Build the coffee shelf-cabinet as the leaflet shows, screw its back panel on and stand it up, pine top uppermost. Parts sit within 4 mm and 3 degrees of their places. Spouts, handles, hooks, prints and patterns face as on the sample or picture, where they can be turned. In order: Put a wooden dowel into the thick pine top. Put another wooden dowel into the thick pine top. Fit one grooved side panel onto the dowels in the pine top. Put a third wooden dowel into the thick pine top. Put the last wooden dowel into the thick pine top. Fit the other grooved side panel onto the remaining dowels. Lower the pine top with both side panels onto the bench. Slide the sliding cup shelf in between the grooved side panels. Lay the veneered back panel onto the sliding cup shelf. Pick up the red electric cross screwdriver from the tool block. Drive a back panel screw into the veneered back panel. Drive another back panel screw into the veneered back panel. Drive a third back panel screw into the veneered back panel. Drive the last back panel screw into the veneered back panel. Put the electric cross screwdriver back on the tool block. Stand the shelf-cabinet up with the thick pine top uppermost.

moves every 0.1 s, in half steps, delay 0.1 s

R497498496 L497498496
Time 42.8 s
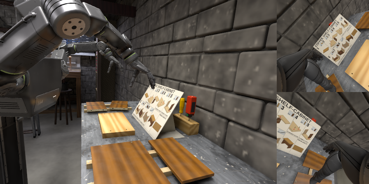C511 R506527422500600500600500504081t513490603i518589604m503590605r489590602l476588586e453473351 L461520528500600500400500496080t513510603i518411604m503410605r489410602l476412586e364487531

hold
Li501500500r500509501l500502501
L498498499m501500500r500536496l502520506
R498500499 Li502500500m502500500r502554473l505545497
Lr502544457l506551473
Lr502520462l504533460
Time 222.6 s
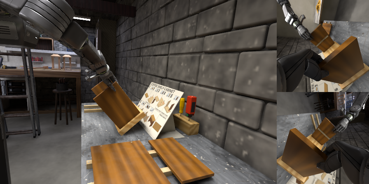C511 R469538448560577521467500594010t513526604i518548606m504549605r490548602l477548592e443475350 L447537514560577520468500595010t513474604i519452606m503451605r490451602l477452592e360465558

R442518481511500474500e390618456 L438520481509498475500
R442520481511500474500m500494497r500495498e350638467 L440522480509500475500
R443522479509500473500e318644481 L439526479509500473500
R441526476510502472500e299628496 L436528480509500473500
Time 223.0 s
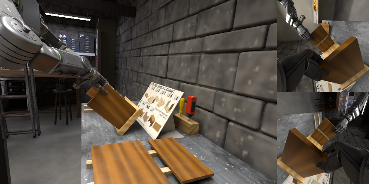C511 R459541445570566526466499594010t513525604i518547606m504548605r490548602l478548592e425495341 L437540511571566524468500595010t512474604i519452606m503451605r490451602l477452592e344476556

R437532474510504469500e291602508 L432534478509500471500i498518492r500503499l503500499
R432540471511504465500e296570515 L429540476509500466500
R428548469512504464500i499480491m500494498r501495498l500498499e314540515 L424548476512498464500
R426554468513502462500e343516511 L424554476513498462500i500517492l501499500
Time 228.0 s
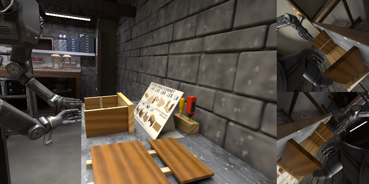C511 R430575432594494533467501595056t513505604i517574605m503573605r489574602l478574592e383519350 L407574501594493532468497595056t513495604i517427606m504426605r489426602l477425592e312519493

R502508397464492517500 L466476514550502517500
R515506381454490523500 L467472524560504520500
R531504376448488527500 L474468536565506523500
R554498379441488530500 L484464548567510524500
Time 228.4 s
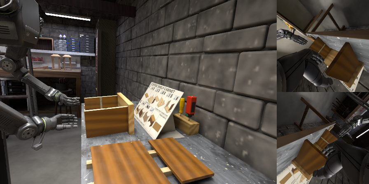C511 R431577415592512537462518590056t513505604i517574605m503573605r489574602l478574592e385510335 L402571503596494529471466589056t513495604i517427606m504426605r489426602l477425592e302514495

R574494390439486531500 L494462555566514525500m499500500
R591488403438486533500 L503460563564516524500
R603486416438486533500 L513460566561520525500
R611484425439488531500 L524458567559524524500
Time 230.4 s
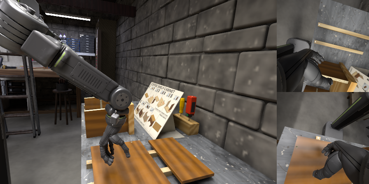C511 R488578359552585488417553518056t513505604i517574605m503573605r489574602l478574592e431486340 L420545532588542480541409491056t513495604i517427606m503426605r489426602l477425592e334465559

R500500500
B500497504
B499488514
B497476528
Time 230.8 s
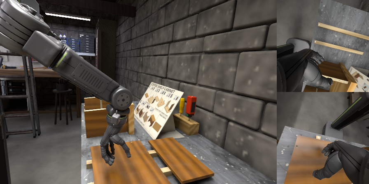C511 R489578359552585488417553518056t513505604i517574605m503573605r489574602l478574592e431486340 L420545532589542480541409491056t513495604i517427606m503426605r489426602l477425592e333465558

B496465542
B496455554
B496446564
B495441571
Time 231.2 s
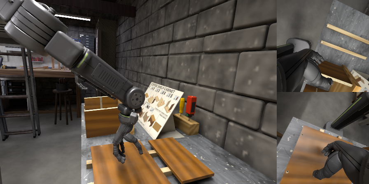C511 R501578363553585495415553507056t513505604i517574605m503573605r489574602l478574592e443486337 L409545526590542492542409496056t513495604i517427606m503426605r489426602l477425592e322465543

B495438575
B496437575
B496439573
B496444568
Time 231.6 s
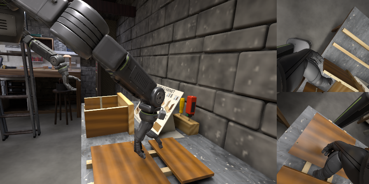C511 R519578373553585507416553488056t513505604i517574605m503573605r489574602l478574592e468486336 L395545512590542512542409506056t513495604i517427606m503426605r489426602l477425592e306465511

B496450560
B496458549
B497469537
B498481523
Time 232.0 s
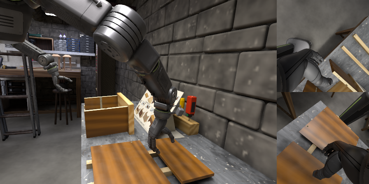C511 R531579383550585516419553475056t513505604i517574605m503573605r489574602l478574592e488486338 L386545500587542526540409512056t513495604i517427606m503426605r489426602l477425592e298465482

B499493510
hold
hold
hold
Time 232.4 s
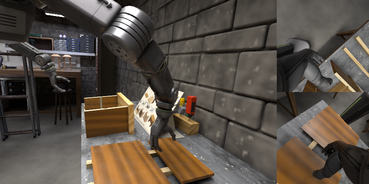C511 R533578386550585517420553472056t513505604i517574605m503573605r489574602l478574592e493486340 L384545498586542529540409514056t513495604i517427606m503426605r489426602l477425592e296465475

hold
hold
hold
hold
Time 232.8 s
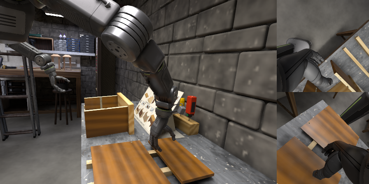C511 R533578386550585517420553472056t513505604i517574605m503573605r489574602l478574592e493486339 L384545498586542529540409513056t513495604i517427606m503426605r489426602l477425592e296465475

hold
hold
hold
hold
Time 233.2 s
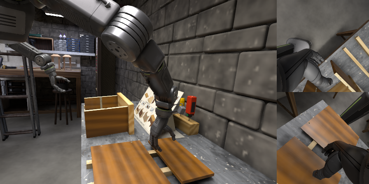C511 R533578386550585517420553472056t513505604i517574605m503573605r489574602l478574592e493486339 L384545498586542529540409514056t513495604i517427606m503426605r489426602l477425592e296465475

R498502499
R498516504
R498534508502498501500
R498548508
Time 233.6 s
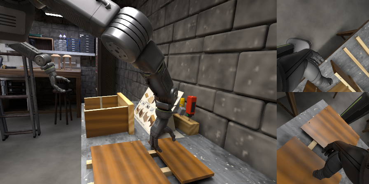C511 R533580386550585517420553472056t513505604i517574605m503573605r489574602l478574592e493487340 L384545498586542529540409513056t513495604i517427606m503426605r489426602l477425592e296465475

R498550504
R503544504501500498500
R508536502501500494500
R513522505502500492500
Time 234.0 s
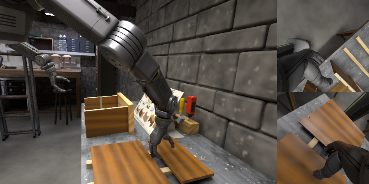C511 R533587387550585518420553472056t513505604i517574605m503573605r489574602l478574592e490492346 L384545498586542529540409514056t513495604i517427606m503426605r489426602l477425592e296465475

R520510506504500488500
R523502508505500487500
R523500508506500485500
R521500507507500483500
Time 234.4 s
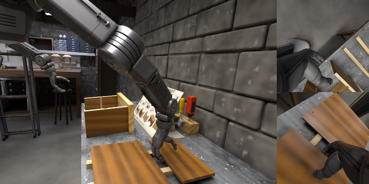C511 R537590389555581520423559473057t513505604i517574605m503574605r489574602l478574592e489494349 L384545498586542529540409513056t513495604i517427606m503426605r489426602l477425592e296465475

R518502505507500483500m501500500
R509504500506500480500
R501508498508500477500
R495510497509500475500i501499501m500500501
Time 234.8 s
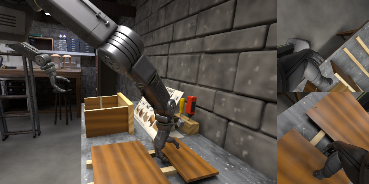C511 R540591390563574522430567476057t513505604i517574605m504574605r489574602l478574592e489494349 L384545498586542529540409514056t513495604i517427606m503426605r489426602l477425592e296465475

R493512496509500475500
R493510496509500475500
R495506497510500476500
R498504499510500476500i499500499
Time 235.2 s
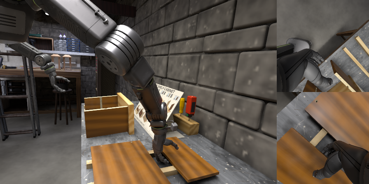C511 R539592390574562526441578479056t513505604i518573606m504574606r489574602l478574592e488495344 L384545498586542529540409513056t513495604i517427606m503426605r489426602l477425592e296465475

R501500498510500476500
R504500500509500475500
R506500501508500477500i500501500m500500499
R513500505508500480500
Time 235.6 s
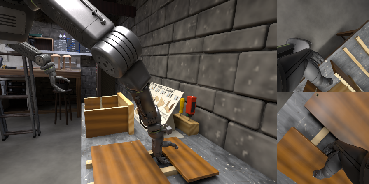C511 R540592390582550529453587484056t513505604i517573605m504574606r489574602l477574592e487496341 L384545498586542529540409513056t513495604i517427606m503426605r489426602l477425592e296465475

R519500507507500483500
R516500504
hold
R503500499
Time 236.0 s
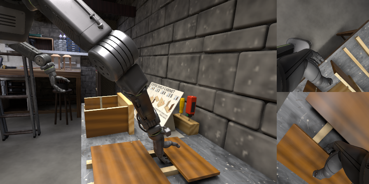C511 R543592391586541530461591487056t513505604i518574605m504573605r489574602l477575592e485498342 L384545498586542529540409513056t513495604i517427606m503426605r489426602l477425592e296465475

Rm500502501
Rl499502499
Rt500504500i500497500m500498500r500497500l499501500
Rt500509500i500491500m500492500r500491500
Rt500513500i500487500m500488500r500488500l500501500
Rt500512500i500488500m500488500r500488500
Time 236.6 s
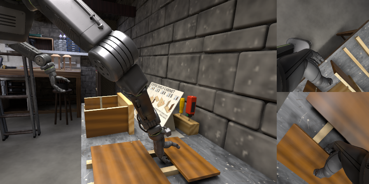C511 R543592391586541530461591487046t513510604i517568605m504568605r489569602l477575592e485498342 L384545498586542529540409513056t513495604i517427606m503426605r489426602l477425592e296465475

Rt500511500i500501500m500488500r500488500
Rt500509500m500490500r500503500
Rt500509500m500502500
Rt500507500i500499500m500502499r500504500
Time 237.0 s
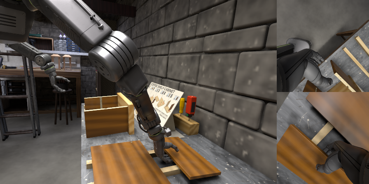C511 R543592391586541530461591487026t513523604i518566605m504556606r489562602l477576592e485499342 L384545498586542529540409513056t513495604i517427606m503426605r489426602l477425592e296465475

Rt500504498i500493499m500496498r500499500
Rt501513494i500487498m500489497l500499500
Rt503522489i500484497m500486496r500496499l500498501
Rt503521489i500487497m500489496r500495499
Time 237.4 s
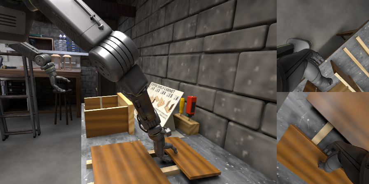C511 R543592391586541530461591487010t513534601i518557604m503555605r489563602l477575592e485499342 L384545498586542529540409513056t513495604i517427606m503426605r489426602l477425592e296465475

Rt502518491i499489497m500487496l500498500
Ri499488497r500497500l500499500
Ri499488496m501486495r500497500
Rt503519491i500487496m501485495l500499500
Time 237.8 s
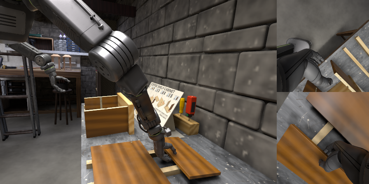C511 R543592391586541530461591487006t513536601i517555604m503554606r489558601l477573592e485499342 L384545498586542529540409513056t513495604i517427606m503426605r489426602l477425592e296465475

Rt503520490r500497500l500499500
hold
Rt503521489i500487496m502485494l500499500
Rr500497499
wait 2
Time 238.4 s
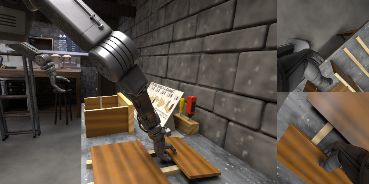C511 R543592391586541530461591487006t513535601i518554604m504553607r489556602l477571592e485499342 L384545498586542529540409513056t513495604i517427606m503426605r489426602l477425592e296465475

hold
R497496496
hold
hold
hold
